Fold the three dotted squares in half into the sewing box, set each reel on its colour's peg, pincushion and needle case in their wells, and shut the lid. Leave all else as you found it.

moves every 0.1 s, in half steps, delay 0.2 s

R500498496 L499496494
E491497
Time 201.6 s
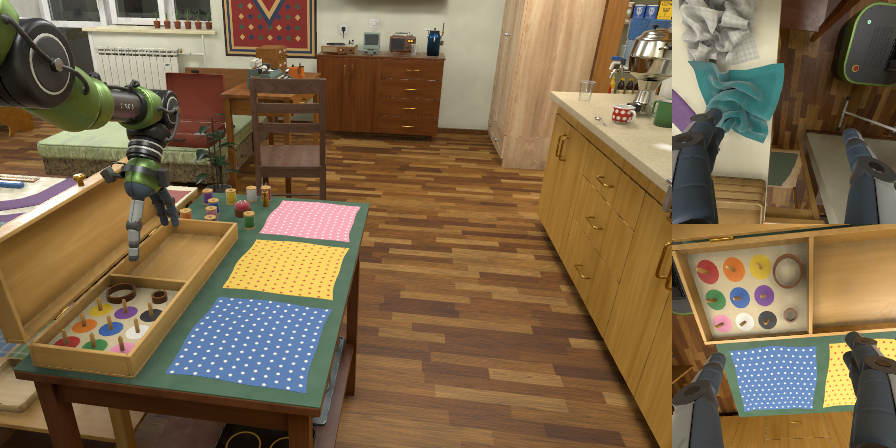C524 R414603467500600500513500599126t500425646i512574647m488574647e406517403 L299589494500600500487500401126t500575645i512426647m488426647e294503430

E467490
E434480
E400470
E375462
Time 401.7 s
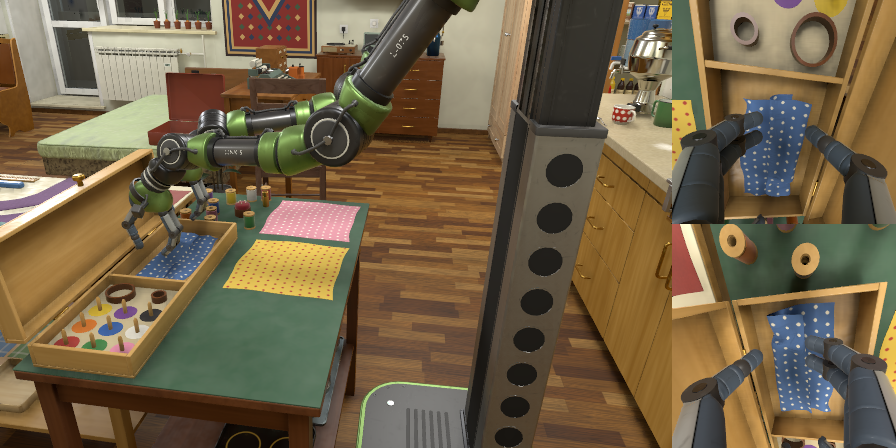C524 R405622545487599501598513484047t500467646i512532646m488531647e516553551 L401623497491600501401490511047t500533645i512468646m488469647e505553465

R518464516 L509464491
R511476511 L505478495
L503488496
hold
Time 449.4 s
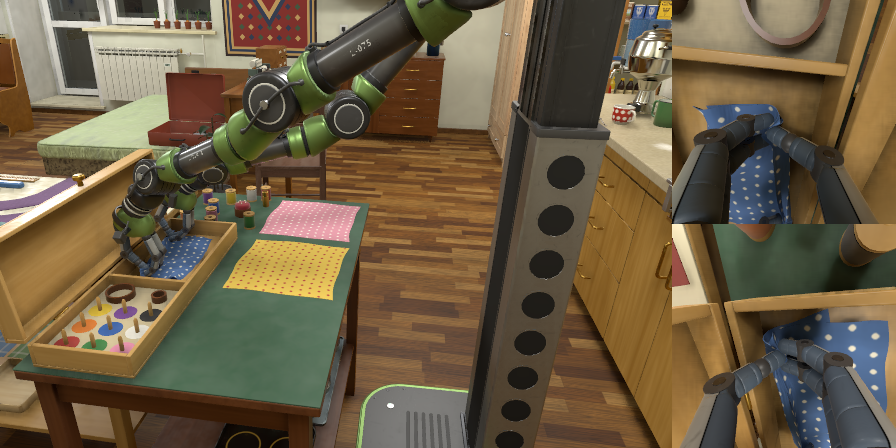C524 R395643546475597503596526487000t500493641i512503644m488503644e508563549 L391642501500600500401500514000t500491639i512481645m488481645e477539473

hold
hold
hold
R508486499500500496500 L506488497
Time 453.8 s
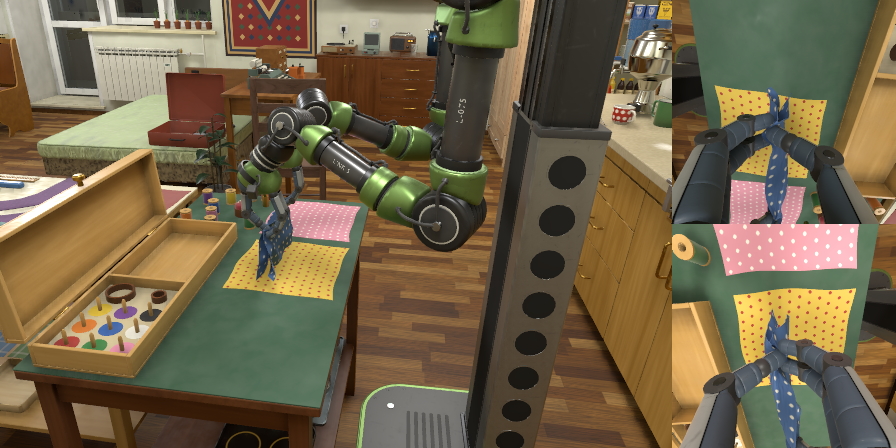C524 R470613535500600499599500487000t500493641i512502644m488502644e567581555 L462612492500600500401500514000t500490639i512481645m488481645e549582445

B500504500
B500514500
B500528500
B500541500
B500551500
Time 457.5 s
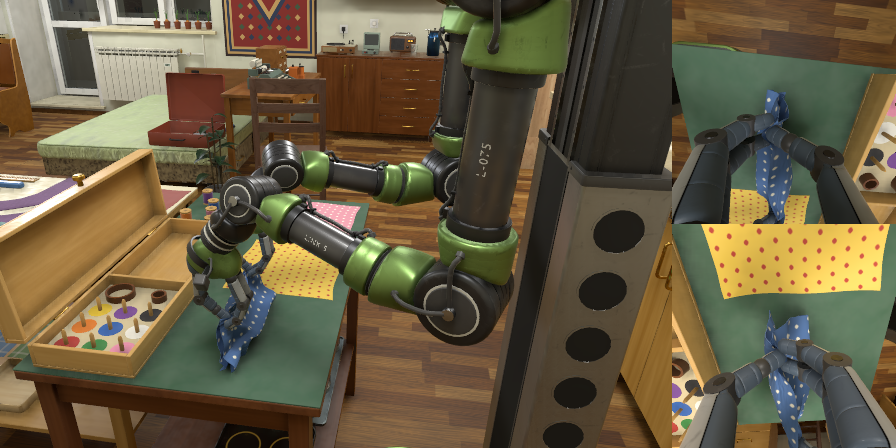C524 R459627475500600499599500487000t500493641i512502644m488502644e559581495 L452626432500600500401500513000t500490639i512481645m488481645e542582385

R528526497 L520530498
R524528497 L516530498
R516530498 L510532499
R510532499 L506534499
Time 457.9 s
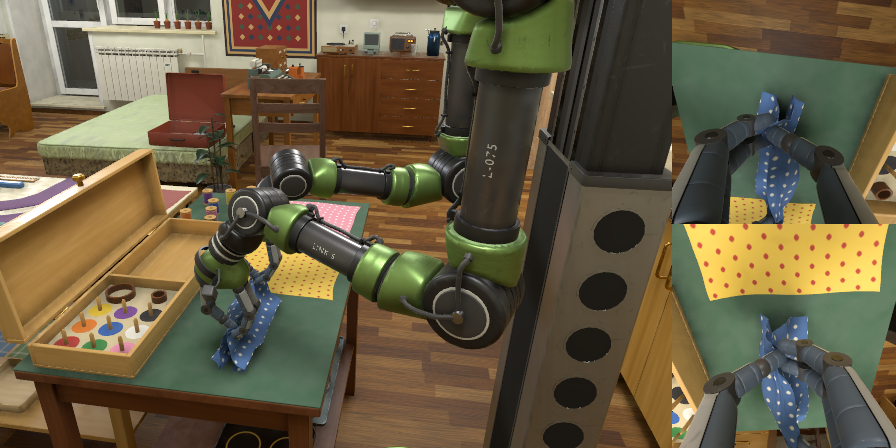C524 R463631475500600500599500487000t500493641i512502644m488502644e563581496 L455631432500600500401500514000t500490639i512481645m488481645e544581383

R506534499 L504536500
R504536500 L502534500
R502532500 L502532500
R502526500 L502524500
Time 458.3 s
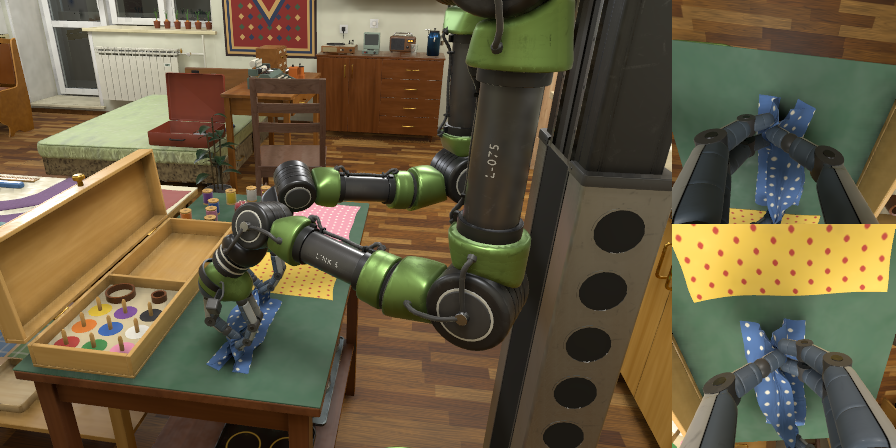C524 R464637475500600499599500487000t500493641i512502644m488502644e565581496 L456638432501600500401501514000t500490639i512481645m488481645e545581383

R502516500 L502516500
hold
hold
hold
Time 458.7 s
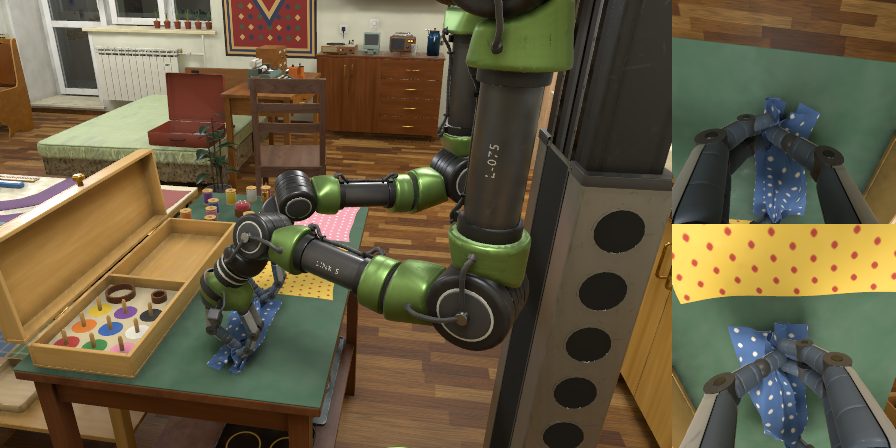C524 R464641475500600500599500487000t500493641i512502644m488502644e565581496 L456641432500600500401500514000t500490639i512481645m488481645e545581383

hold
hold
L500498498
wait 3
R494500501 L496498500
R486502502 L492498501
R476504503 L488500501
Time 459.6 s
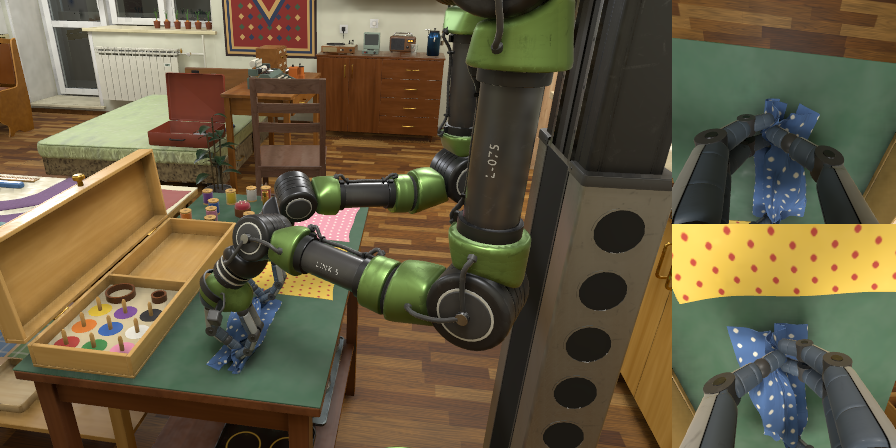C524 R464641475500600499599500487000t500493641i512502644m488502644e565581496 L455641431500600500401500514000t500490639i512481645m488481645e545581383

R472506503 L488500501
R474506503 L490500501
R480504502t500519489i500483490m500484491 L492498501
Rt500516492i500485492m500486493
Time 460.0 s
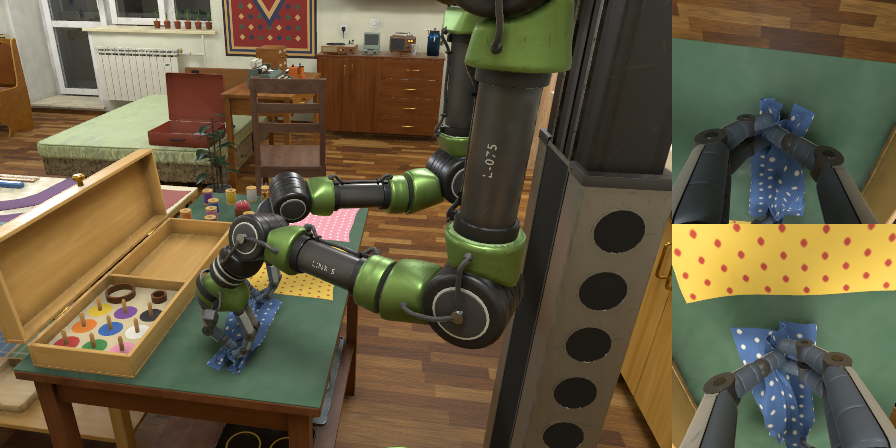C524 R461642475500600499599500487000t500493641i512502644m488502644e562581495 L454641432500600500401500514000t500490639i512481645m488481645e544582384

Rt500515493i500486493m500487494
R500498500t500510496i500491496m500492496
Rt500499501i500504500m500504500
R500496500t500491504i500513502m500513502
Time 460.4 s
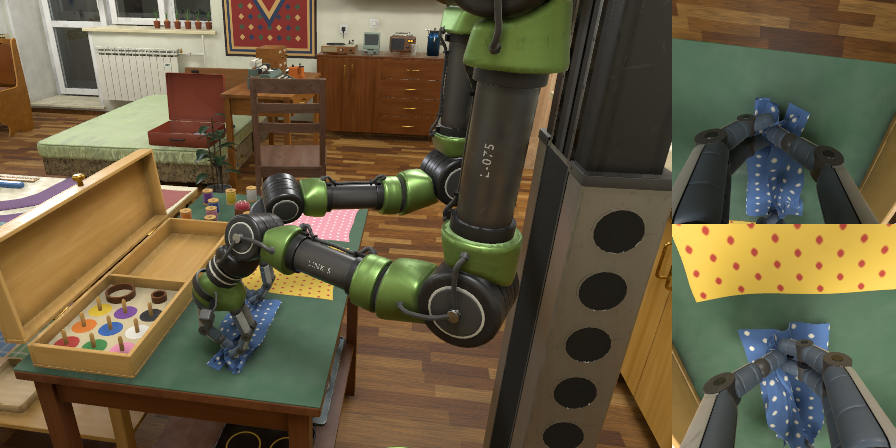C524 R458642475500600500599500487000t500493641i512503645m488503644e559581495 L452641432500600500401500514000t500490639i512481645m488481645e543582384

Rt500491504
R502492500t500486504i500515502m500515502
R504490500t500494501i500507501m500506501
R504484500t500492500i500508500m500508500
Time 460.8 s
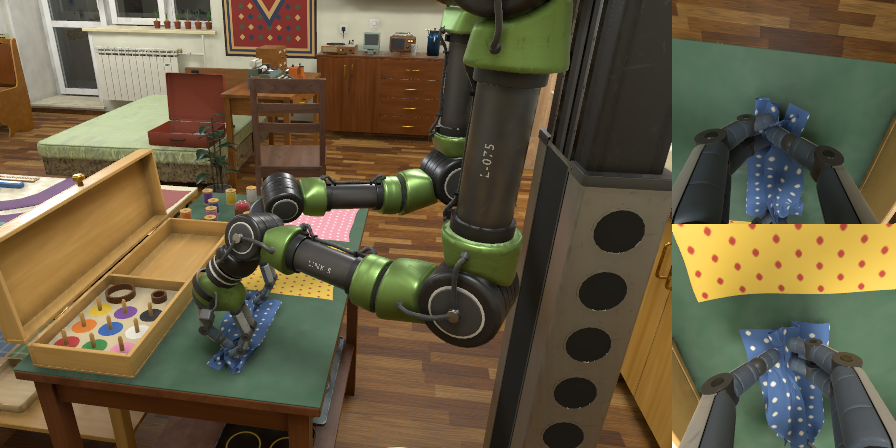C524 R458642475500600500599500487011t500485645i512513646m488513646e559581495 L452641432500600500401500514000t500490639i512481645m488481645e543582384

R504480500t500497500i500503500m500503500
R506476499t500493500i500507500m500508500
R506474499t500497500i500504500m500504500
R506472499t500493500i500508500m500508500
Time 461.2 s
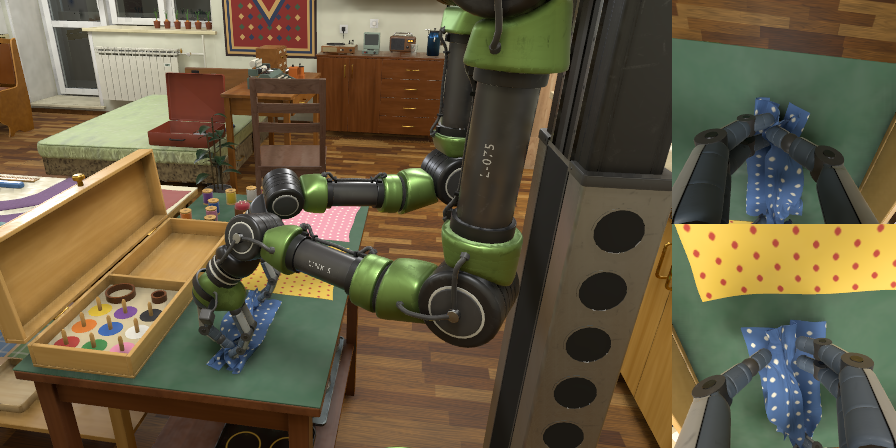C524 R459639475500600499599500487028t500477646i512522647m488522647e560581495 L452641432500600500401500514000t500490639i512481645m488481645e543582384

R506474499t500497500i500503500m500503500
R504478500t500494500i500506500m500506500
R504484500
R502488500i500503500m500503500
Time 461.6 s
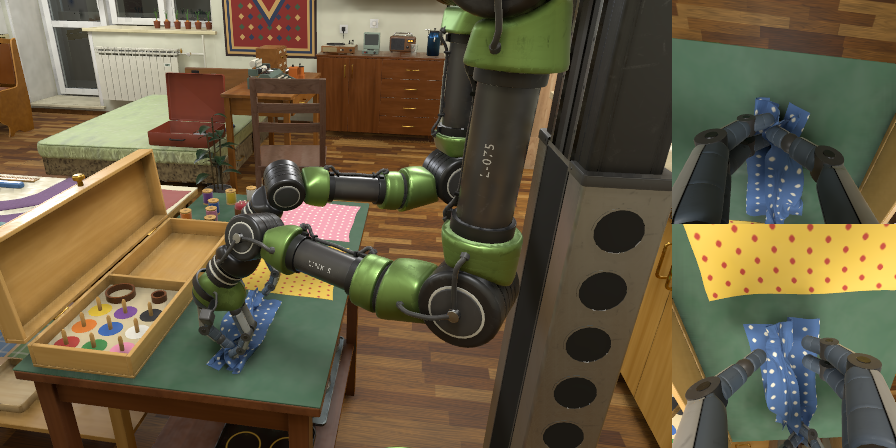C524 R459635475500600499599500487040t500471646i512528647m488528647e560581495 L452641432500600500401500514000t500490639i512481645m488481645e543582384

hold
hold
hold
R500506500t500499500i500502500m500502500
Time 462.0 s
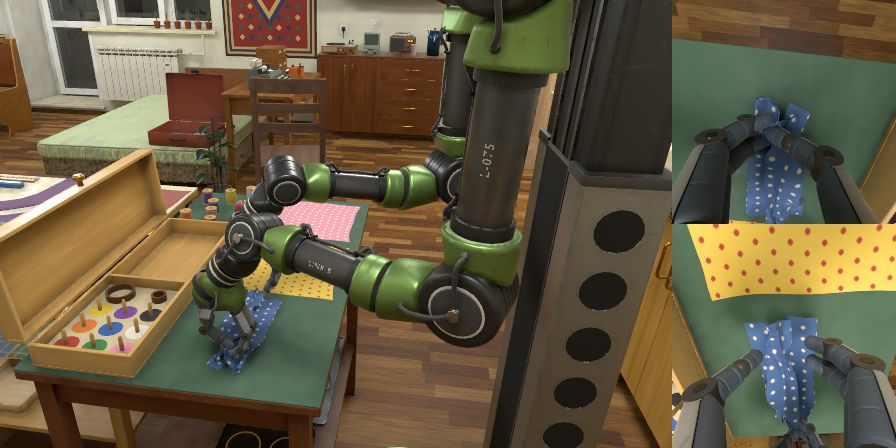C524 R459633475500600499599500487046t500468646i512531647m488531647e560581495 L452641432500600500401500514000t500490639i512481645m488481645e543582384

R500514500t500496500i500504500m500504500
R498524500
R496528499500500498500i500503500m500503500
R496532499t500497500i500504500m500504500
R496534499t500496500i500504500m500504500
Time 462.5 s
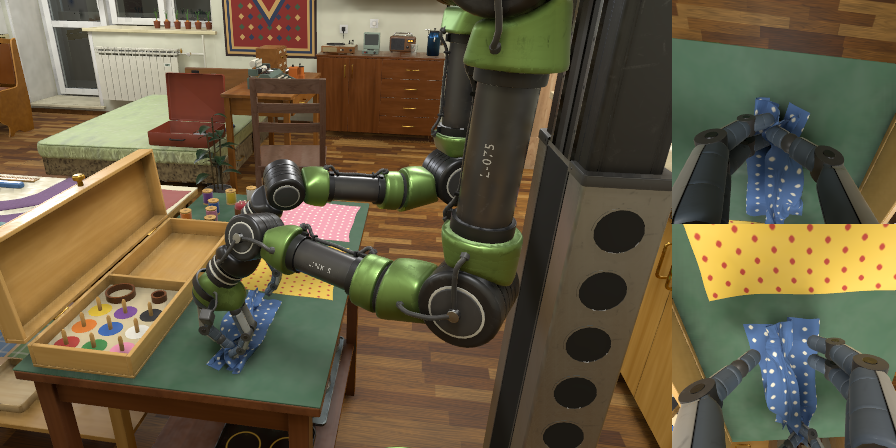C524 R459637475500600500599499487053t500464646i512534647m488534647e560581495 L452641432500600500401500514000t500490639i512481645m488481645e543582384

R498532500t500497500
R498528500
R500522500
R500518500
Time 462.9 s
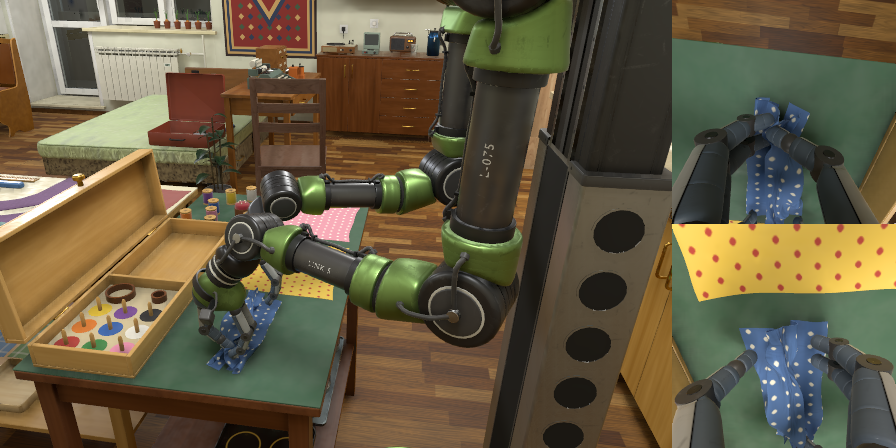C524 R458642475501600499599499487059t500461646i512538647m488538647e558581494 L452641432500600500401500514000t500490639i512481645m488481645e543582384

R502514500
R502510500t500499500i500501500
R502506500
Rt500498500i500502500m500502500
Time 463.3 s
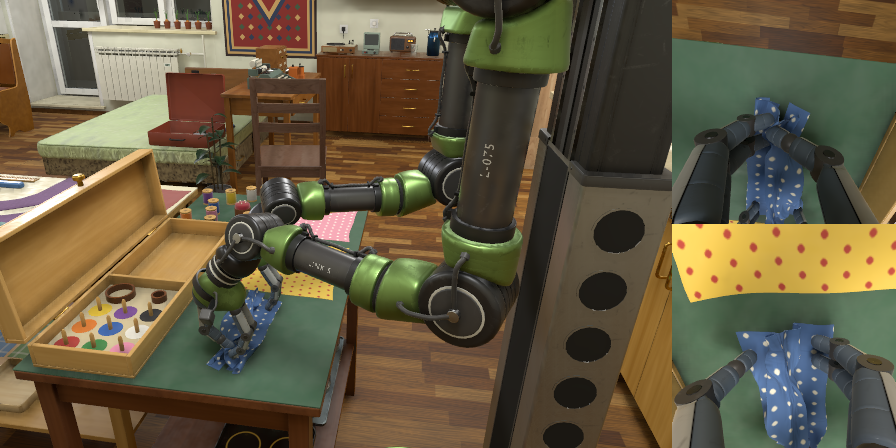C524 R458645475501600499599499487060t500461646i512538647m488538647e558582494 L452641432500600500401500514000t500490639i512481645m488481645e543582384

Rt500498500i500503500
Rt500497500m500503500
Ri500503500
Rt500495500i500506500m500505500
R504502500t500495500
Rt500495499i500506500m500504500
Ri500505500m500503500
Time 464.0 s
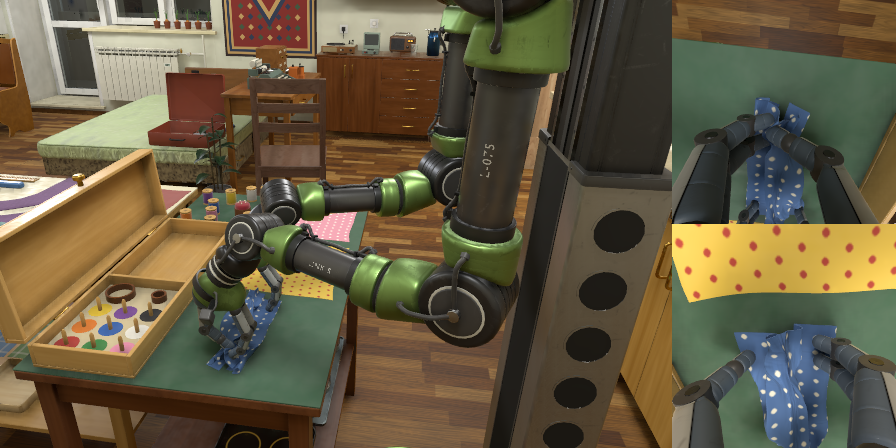C524 R458645475501600499599499487064t500459646i512539646m488540646e558581494 L452641432500600500401500514000t500490639i512481645m488481645e543582384

Rt500494499i500507500m500506500
Rt500498500i500508500
Rt500500501
Ri500506501
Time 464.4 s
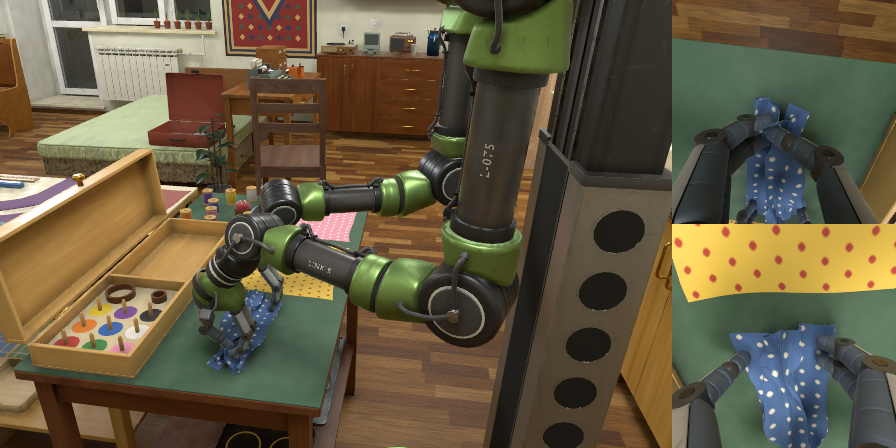C524 R458645475501600499599499487074t500453645i512544646m488544646e558582494 L452641432500600500401500514000t500490639i512481645m488481645e543582384

Rt500498500i500508500m500507500
Rt500497500i500507500
R506502499t500495500i500509500m500506500
Rt500495500i500510500m500502500
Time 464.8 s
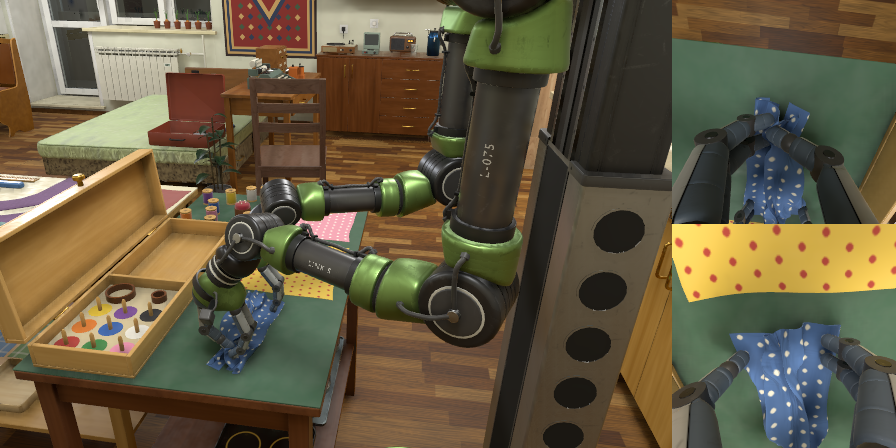C524 R458645475501600499599499487080t500452645i512549647m488550646e558582494 L452641432500600500401500514000t500490639i512481645m488481645e543582384

hold
Rm500499500
Rt500495500i500510499m500503500
Rt500496500
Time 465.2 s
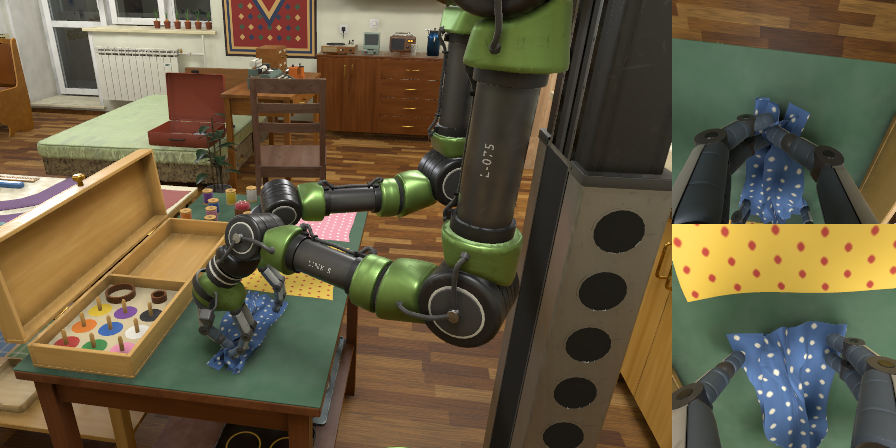C524 R458645475501600499599499487090t500447645i512555647m488553646e558582494 L452641432500600500401500514000t500490639i512481645m488481645e543582384

R506500501t500496500
hold
Rt500494500m500506500
R502500500t500494500i500498500m500507500
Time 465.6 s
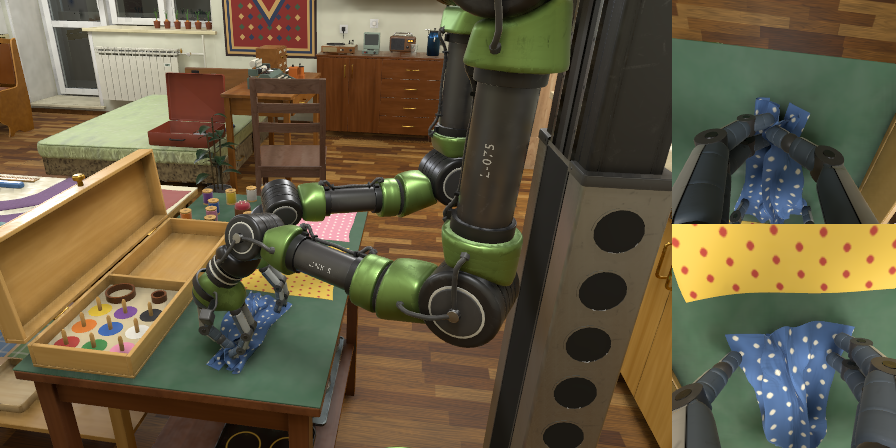C524 R458646475501600499599499487098t500443645i512563646m488555647e558581494 L452641432500600500401500514000t500490639i512481645m488481645e543582384

Rt500494500i500497501m500507500
Rt500496500m500502500
Rt500494500i500501501m500503500
Rt500494500i500502500m500502500
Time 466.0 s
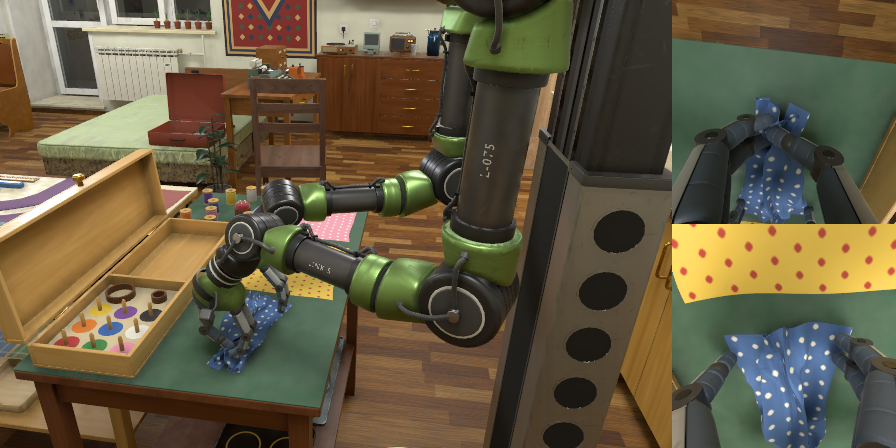C524 R459646475501600499599499487107t500438645i512562646m488561647e559581495 L452641432500600500401500514000t500490639i512481645m488481645e543582384

R502500500t500495500i500505500m500505500
R504500500t500498500i500506500
Rt500498500i500509499m500505500
Ri500508499m500504500
